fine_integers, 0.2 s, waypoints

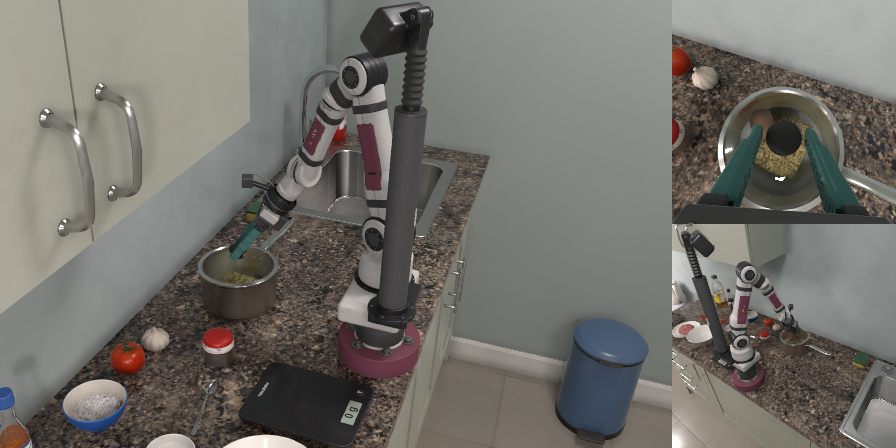R 349 -64 141, 57 15 -81, 25 -97 0, 50. Camera -249 1157 949, 26 -84 -48, -95 -32 4
34890,-6391,14057,-28908,-3611,-9373,4984

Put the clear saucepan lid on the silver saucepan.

34872,-6390,14056,-28899,-3604,-9392,6604
